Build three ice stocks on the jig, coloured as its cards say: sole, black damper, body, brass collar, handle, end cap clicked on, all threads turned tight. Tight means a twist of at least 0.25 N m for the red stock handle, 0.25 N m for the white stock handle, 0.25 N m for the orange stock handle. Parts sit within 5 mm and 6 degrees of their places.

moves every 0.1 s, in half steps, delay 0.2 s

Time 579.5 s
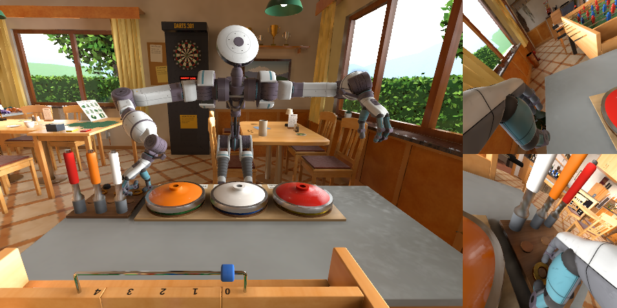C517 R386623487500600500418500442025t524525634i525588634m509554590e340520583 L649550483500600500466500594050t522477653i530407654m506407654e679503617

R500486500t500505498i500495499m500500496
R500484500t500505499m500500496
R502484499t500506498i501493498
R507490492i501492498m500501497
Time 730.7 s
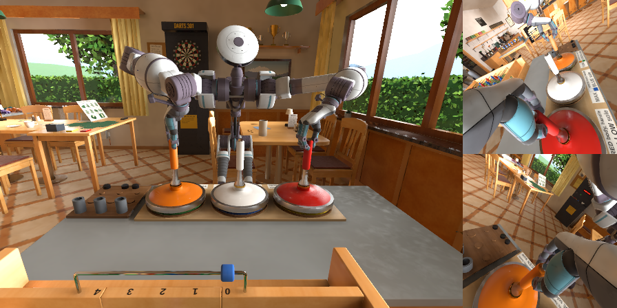C517 R438556468499600500475500597023t523538653i530584655m506578653e385475526 L577556469500600499594500535023t521464653i530420655m506422654e665488567

R498500501499604498500t499510497i499491498 L500502500502606499500
R498500501499612498500t499512497 L501500497503614498500m500502499e431502399
R498500501499616498500t500513496 L499500498502618496500
R498500501499618498500 L499500498502618496500e418490404
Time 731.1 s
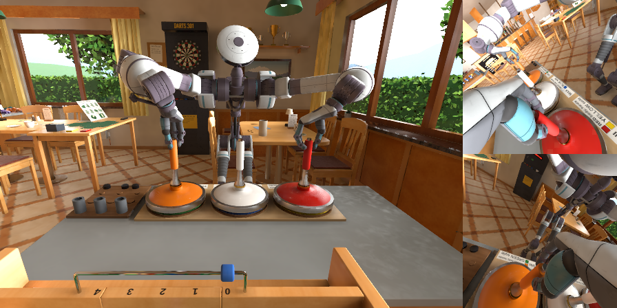C517 R438556468499600500542500591023t522537653i530583655m506578653e374477534 L578556469499600499595501469023t521464653i530420655m506422654e656490550

R498500504498618497500 L499500498502618496500
R498498504498618497500t500513497 L499500498502618496500t500486497i500510498e425488428
R499498503498610497500t501506499i500496499e453498563 L498500497502612495500t500493499i500505499m500501500e432476442
R499498503496600498500t501500500i500501500 L499498498502602495500t499500500i499500500m501500500e441456457
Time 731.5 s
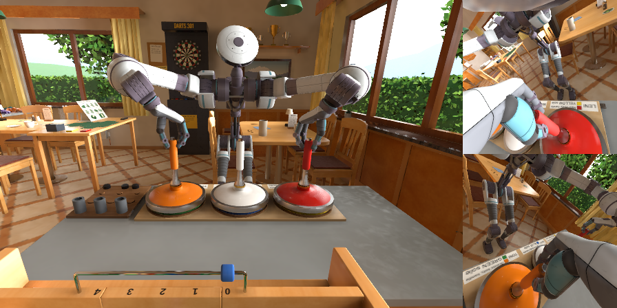C517 R437556468499600501595501530023t521537653i530582655m506578653e359478551 L578556469498600499542500409023t522464653i530420655m506422654e641489534

R499498503496588498500t501500500m500501500 L499500498500588496500t500501500i499500500m500499500e456460472
R500498504496556498500t501500500i500501500 L499498498500556496500i500499500
Rt501500500i500501500m500502500 L502500499500524496500t499501500m500499500
Rt501499500i500502500m500502500 Lt499501500i500499500m500498500
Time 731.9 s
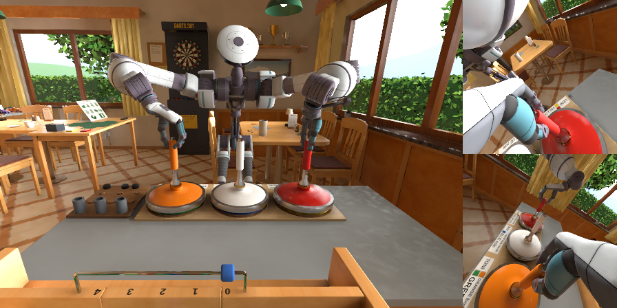C517 R437556468500600501593500464026t521535653i530584655m506578654e351474565 L577556469498600500476500403026t523466654i529418655m506421654e633483528

Rt501497500i500504500m500504500 Lt499504499i500496499m500495500
Rt501497499i500502500m500503500 Li500496499m500495500
R498500501t501497499
Rt500499500m500502500 Lt500501500i500499500m500498500
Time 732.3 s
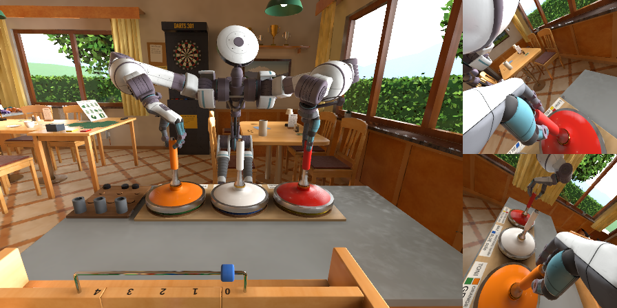C517 R437556468500600500592500461032t522532653i530587655m506582654e351474565 L577556468500600500471500404032t522469653i530415655m506417654e633483527

R496502500
Rt499500501m500502501 Li500501500
Rm500502501
Rt500499500
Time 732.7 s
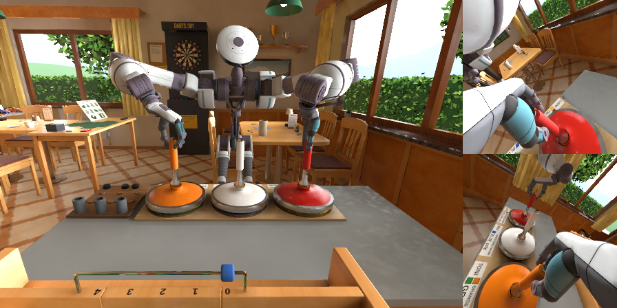C517 R437556469500600500592500461035t522531653i530587655m506584654e351474566 L577556469500600500471500404036t522471653i530413654m506414654e632482527

Ri500499500
R502500499500482500500 L500500500500482500500
R502500499500450500500 L501500502500450500500e516506512
R502502496500424500500 L503502501500424500500
R504502495500404500500e547514421 L502502499498404501500e542510529
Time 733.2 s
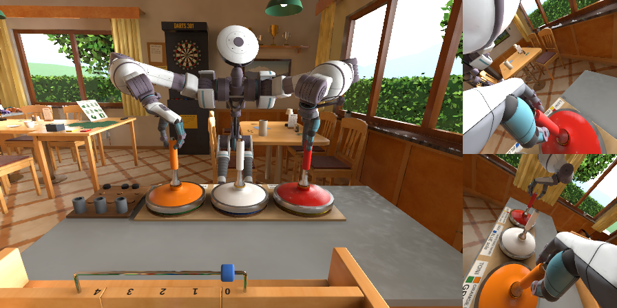C517 R437556469500600500595500469036t522530653i530586655m506586655e352476563 L577556469500600500479500402036t521471653i530414654m506414654e634483528

R505502497501390502500 L503502501498392501500e553508546
R506498499501382502500 L504498502498386501500
R506498499501382502500 L505500504499384503500e577510578
R506500499501382502500 L502500503498382504500e577504587
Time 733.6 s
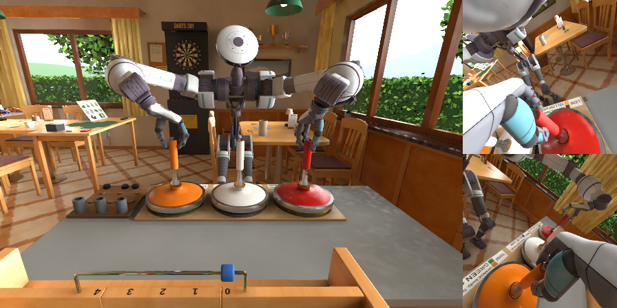C517 R437556468501600499593500537036t522530653i530586655m506586655e362478546 L577556469502600500546499411036t521471653i530414654m506414654e643485537

R504500500502382503500e584492420 L499498503498382504500
R504500502502384503500 L500500504498386504500
R504494500500390504500 L499496503497390502500
R503500501500400504500e551484464 L500500504497400502500e551496586
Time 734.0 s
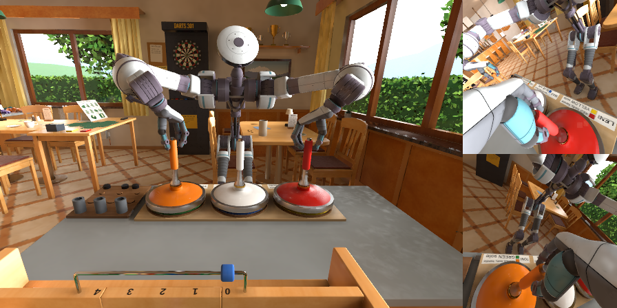C517 R438556468502600500536500593036t522530653i530586655m506586655e377478531 L577556469502600501596498473036t522471653i530414654m506414654e658485554

R503500501500412504500 L497496502495412503500
R500500500499420503500e527476487 L497498502497422502500e526482559
R499502503499426503500e527460494 L497500502497428502500
R500498500499430503500 L497498499497432502500e517496539
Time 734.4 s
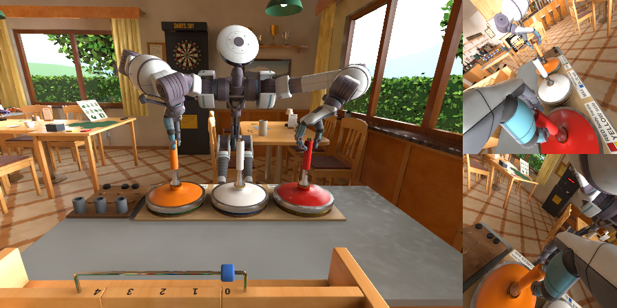C517 R438556469501600500470500595036t522530653i530586655m506586655e384475526 L577556470501600501592499539036t522471653i530414654m506414654e665483568

R501496502499434503500 L498498501497436502500e517516530
R501500502499436503500 L498500501497438499500e512524516
R499502503498434501500e495482512 L498500501499436498500e511532507
R498500501498432501500 L497500499499432498500e505538497
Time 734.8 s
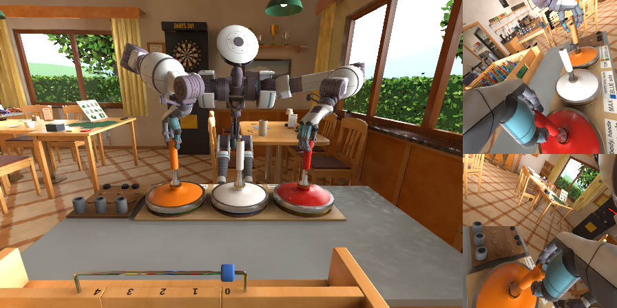C517 R438556469501600501429500570036t522530653i530586655m506586655e387469526 L577556470500600501564500577036t522471653i530414654m506414654e668484574

R500496500498430501500 L497498499497428499500
R499500503500426500500 L499498498496424498500
R499500503499418498500 L497498499496418498500
R497500502499412498500 L496498498498412497500
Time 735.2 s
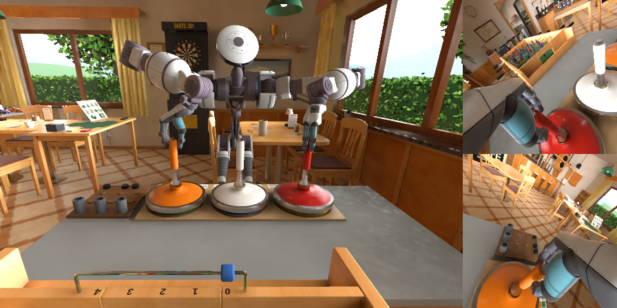C517 R438556469500600501404500528036t522530653i530586655m506586655e383466530 L577556470499600501521499598036t522471653i530414654m506414654e668488571

R497500502497404499500 L496498498498404497500e451472417
R496500500497396499500 L496498498500396496500
R497500502499388498500 L498498497500388496500e423468392
R494500501499384498500 L498498497500386496500
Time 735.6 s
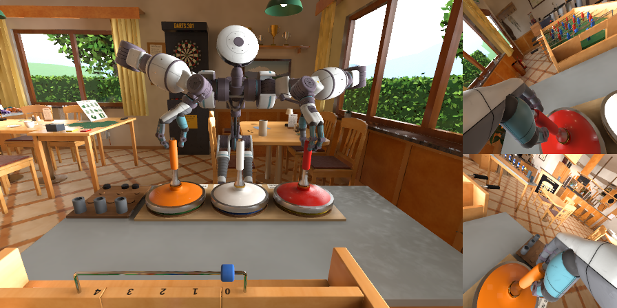C517 R438556469500600501407500464037t522530653i530586655m506586655e372467541 L577556469499600500458499591036t522471653i530414654m506414654e659484557

R494500501498388497500 L498498497500388496500e416472405
R496502500498394497500e418546602 L497500499502394496500e409446416
R497500499498402497500t500503500i500496500m500496500 L499498498502404496500t500497500i500503500m500503500e415434435
R497498499498414497500t500506500i500499500m500495500 L501496497502414496500t500494500i500506500m500506500e424436451
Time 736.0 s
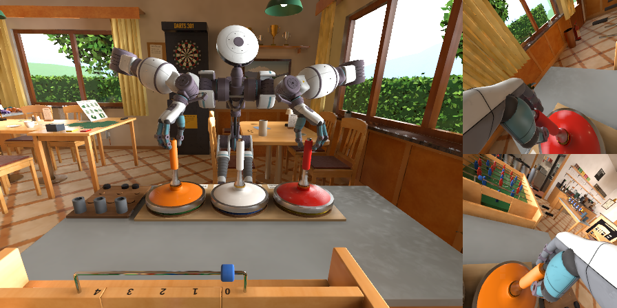C517 R437556470499600501460501408036t522530653i530586655m506586655e354474559 L576556469498600499406499535036t522471653i530414654m506414654e644478539

R497498499500422496500t500504500m500495500 L503498498502420496500t500491500i500504500m500504500e439460461
R499500498500438496500t500504500m500495499 L502496499501438497500t500497500i500498500m500504500e455472473
R498500497500466496500t500503500m500495499 L500498500501466497500t500502500m500504500
Rt500503500m500501500 Lt500499500i500503500m500499500
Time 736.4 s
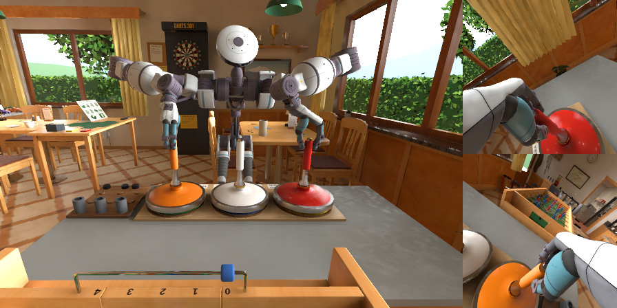C517 R437556470498600500519501402029t522534653i530586655m506581655e347479570 L577556469499600499403499476026t521465653i530417655m506419654e632469531

Rt499499500i500498499m500501500 Lt501494499i500507499m500501499
Rt500504499i500495499m500498500 Lt501492499i500507499
R500500500t500508498i500493499m500496499 Lt500495499i500504499
Rt500507498 Lt500494499i500505499
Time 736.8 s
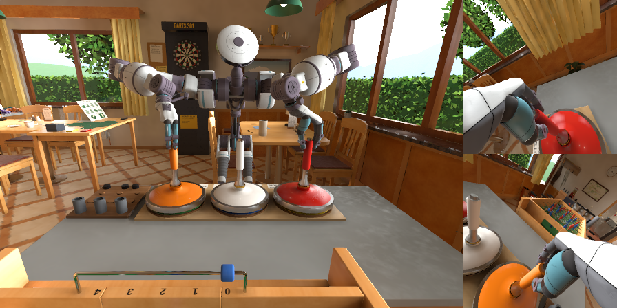C517 R437556469500600500528500404027t522536653i530585655m506580654e347480571 L577556469500600500406500467025t522464653i530418655m506419654e630468530

Rt500508498 Lt500493499i500506499m500502500
R503500501i499494498 L501500497t501492498i500507498
Ri499493498m500497499 Lt501491497m500502499
Rt501508498 Lt501490497i499508498m500503499
Rt501509498i500492499m500496499 L500500500t502489497i499509498m500504499
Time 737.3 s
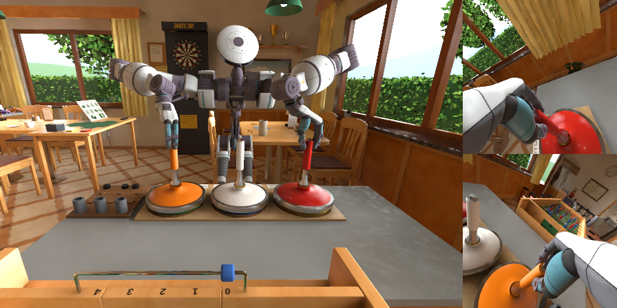C517 R437556469500600500528500404024t521537653i530583654m506578654e347480571 L577556468501600500405500467024t521463653i530418654m506420654e630468530

R500498500500504500500t501508498i500493499m500497499 L500500500500504500500t502487497i499510498
R500500500500530500500t501510498e504516486 L500500500501530502500t502486497
R503500501500560500500t501508498e508532470 L498502501501560502500e523486524
R503500501500580500500e516534452 L498502501500580500500i500511497
R503500501500592500500t502510498m501497499 L500502500500592500500
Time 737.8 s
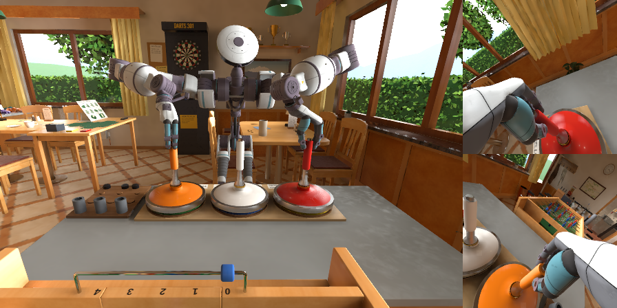C517 R437556469500600500515500401023t521537653i530583655m505578654e347483569 L577556468500600500402500480023t521463653i529418655m505421654e632467532

R503500501501600502500t503512497i500491498m501496499 L501502502501598502500
R505500502502608503500 L501504502499606503500e586536575
R505502502502614503500t502512497e587464391 L501504502499612503500
R506500499502614503500e591460398 L501504502499614503500
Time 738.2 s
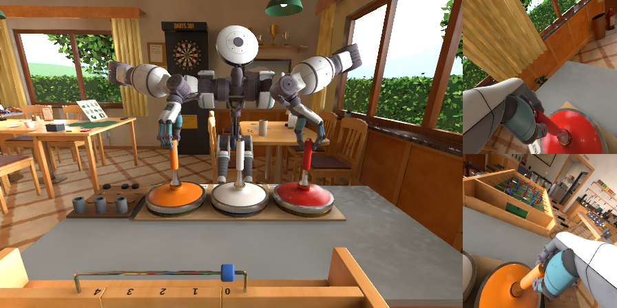C517 R437556469502600500452501412023t521537653i531583655m506578654e356482553 L576556469501600501410500544023t521463653i530418655m505421654e645469544

R504500500502610503500e594456410 L501504502500610504500
R504502500504604502500e588450427 L501504502500602504500
R503500498504596502500e584446441 L501504502500594504500
R503500498504590502500 L500504500500588504500
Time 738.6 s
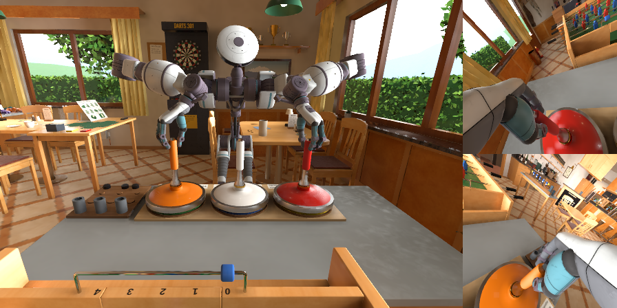C517 R438556469502600499404501472023t522538653i531583655m506578654e373474536 L576556469501600501468500595023t521463653i530419655m505421654e661477562

R502500499503580501500e541508463 L500504500500580504500
R502500499503572501500 L500504500502572503500
R500500500503566501500 L500504500502566503500
R502500499503566501500 L500504500502564503500e510528510
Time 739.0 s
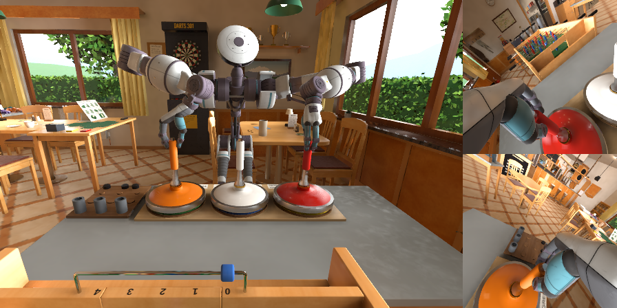C517 R438556469501600499405501531022t522538653i531584655m506578654e382473529 L577556470502600500527500596023t521463653i530419655m505421654e667482573

R502500499502566499500t501510497 L500504500502566503500
R502500499502566499500t501511497 L500504500502566503500e500532488
R500500500502568499500t501512497i498490497 L500504500502566503500
R500500500502572499500 L500504500504570502500
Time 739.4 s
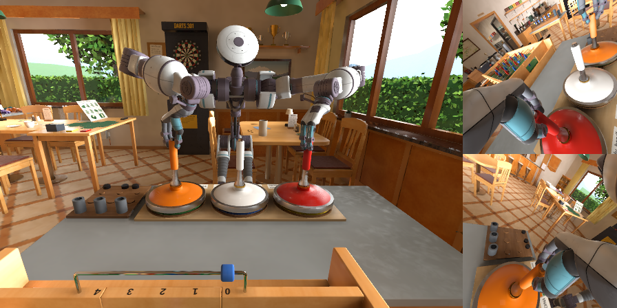C517 R438556469500600500429500571023t522537653i531583655m506577654e385476526 L577556469501600499567500574023t522464653i530419654m505421654e668487573

R500500500499574498500 L499504498504576502500
R500500500499578498500e483508510 L497504499504578502500e473510444
R500500500501588497500 L500504500503588501500
R500500500501598497500 L499504498504598500500e452506415
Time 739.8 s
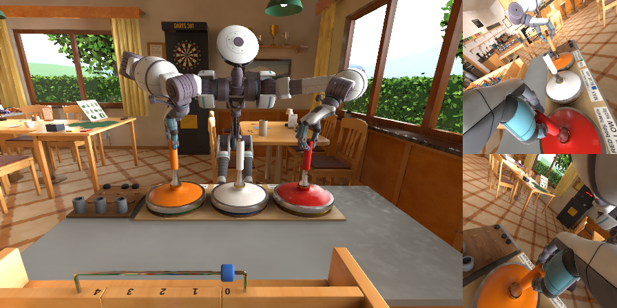C517 R438556468500600499473500596022t523537653i530583655m506576654e383479526 L577556469501600499595500532023t522464653i530419654m505422654e666491566

R497502499501608497500 L499504498504608500500e438502402
R497500499501614497500e435510555 L499504498504614500500
R498500501501618497500 L497502499504618500500
R498500501499618498500e419502585 L496502498505618497500t499486496i500509498m501503499e418498404
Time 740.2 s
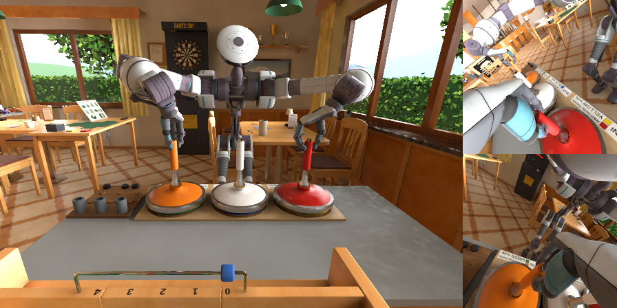C517 R438556468499600500542500591022t522537653i530582654m506576654e373481534 L578556469500600498593500463023t522464653i530419655m505422654e655492549

R497500502498618497500 L496502498505618497500e419494415
R498500504498618497500t500512497i500492498m500499500 L496502498502618496500e424480426
R498500504498612497500t500506499i500496499e453500563 L496502498502610496500t499494499i499504499m500502500e432456444
R499500503498600497500t501500500i499500500m500499500 L497500499502598496500t500501500i499500500m500501500e444446463
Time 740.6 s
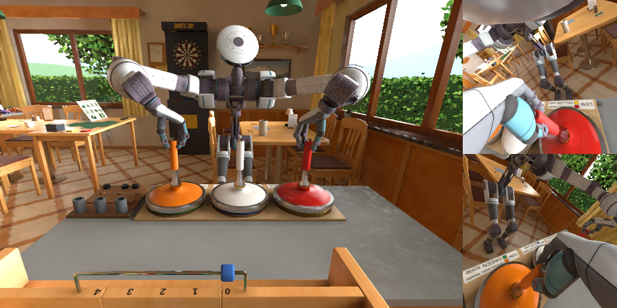C517 R437557468498600501595501531023t522537653i530582654m506576654e358481551 L578557469499600499536499407023t522463653i531419655m506421654e641490533

R499500503495588496500t502500500i500501500m500500499 L497500499502586496500m499500500e454440476
R499500503495556496500t502500500i500501500m500501500 L497502499502558496500t500501500i500500499m500499500e469458486
R501498502496524498500t501500500i500501500m500501500 Li500499500m500498500
R500502500t501499500i500502500m500501500 L502502499t500501500
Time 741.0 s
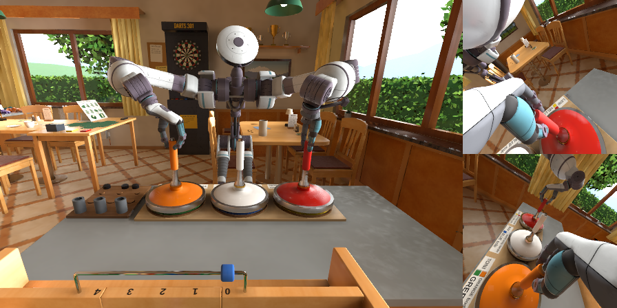C517 R437556468500600502594501465026t521534653i530584655m506578654e350478564 L577557469499600500470499404026t523465653i530417655m505421654e632480527

Rt500495500i500505500m500505500 Lt500505500i500495500m500495500
Rt500494500i500504500m500508500 Lt499505500m500495500
Rt500496500i500501500 Li500497500
Rt500499500m500503500 Li500501500
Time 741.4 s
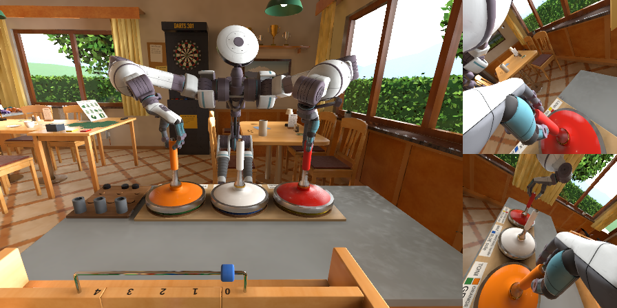C517 R437556468501600501592500461033t522531654i530587655m506582654e350478566 L577557468500600500466500406033t522468654i530414655m505417654e631480527

R498502501i500498500 L499500503
hold
hold
hold
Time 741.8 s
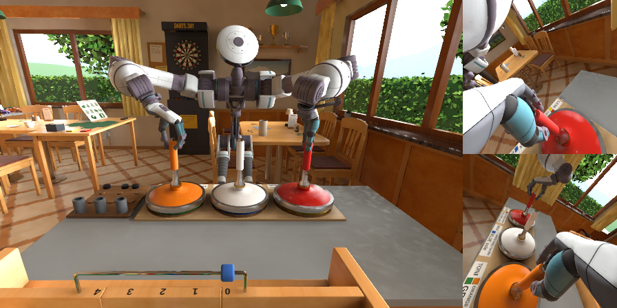C517 R437557469501600500592499461037t522529654i530587655m506586655e350478566 L577557469500600500466500406036t522470653i530414655m505414654e631480527

R500500500500466500500 L500500500500460500500e507502505
R499500498500432500500 L502500499498420501500
R502500495500412500500 L505502497498396501500e539512528
R506502494501406502500 L506504499500388500500e552510544
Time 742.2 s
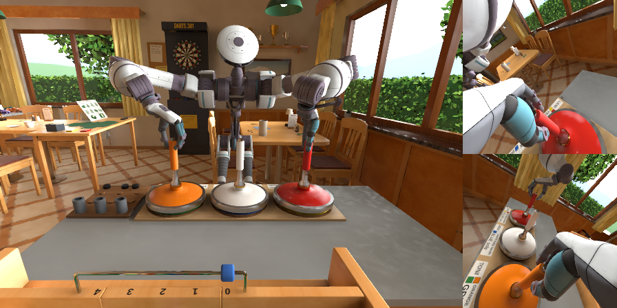C517 R437556469501600500597499475037t522529654i530586655m506586655e351480562 L577556469501600500483500402036t522471653i530414655m505414654e633480529

R507500496501402502500 L503500501500382500500e563506559
R504498500501400502500e567500411 L503498505499380503500
R503498501501400502500 L501498506498382504500
R504496500501400502500e573490422 L502496503498382504500e582506596
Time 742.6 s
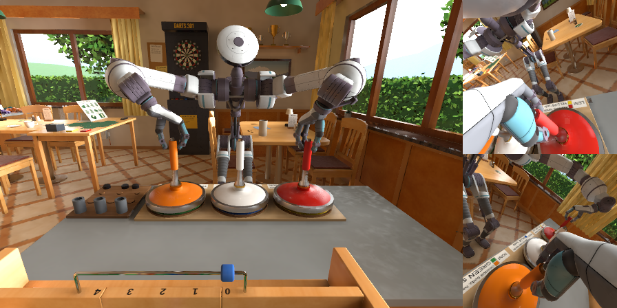C517 R437557468501600499592500539037t522529654i530586655m506586655e362482546 L577557469502600500557499418036t522471653i530414655m505414654e645482539

R504504500503404501500 L500504504499384503500
R505500497501406502500 L501500502498388504500e566496600
R503500501501414502500e556490452 L499498503498398504500
R501498502500424504500 L498496504497410502500
